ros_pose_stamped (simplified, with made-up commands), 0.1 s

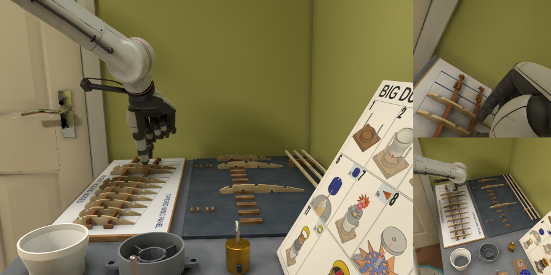R 522 343 58, 1 9 -100, 26 96 9, 8, tips 21 45 177, 22 87 178, 9 63 105, -14 57 93, -31 56 83. Base. Camera 535 -631 288, 15 97 -19, 99 -16 -3
pose: {position: {x: 0.5220, y: 0.3434, z: 0.0580}, orientation: {x: 0.132, y: 0.990, z: 0.044, w: 0.001}}
gripper: {position: 0.0084}
thumb: {thumb_x: 0.0212, thumb_y: 0.0452, thumb_z: 0.1768}
index: {index_x: 0.0219, index_y: 0.0873, index_z: 0.1784}
middle: {middle_x: 0.0091, middle_y: 0.0626, middle_z: 0.1046}
ring: {ring_x: -0.0143, ring_y: 0.0573, ring_z: 0.0934}
little: {little_x: -0.0308, little_y: 0.0563, little_z: 0.0834}
base: {forward: 0.0000, left: 0.0000, turn_left: 0.000}

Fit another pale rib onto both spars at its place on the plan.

pose: {position: {x: 0.5691, y: 0.3424, z: 0.0650}, orientation: {x: 0.132, y: 0.990, z: 0.043, w: -0.001}}
gripper: {position: 0.0076}
thumb: {thumb_x: 0.0212, thumb_y: 0.0463, thumb_z: 0.1768}
index: {index_x: 0.0221, index_y: 0.0865, index_z: 0.1786}
middle: {middle_x: 0.0091, middle_y: 0.0625, middle_z: 0.1050}
ring: {ring_x: -0.0144, ring_y: 0.0571, ring_z: 0.0935}
little: {little_x: -0.0298, little_y: 0.0553, little_z: 0.0844}
base: {forward: 0.0001, left: 0.0000, turn_left: 0.000}
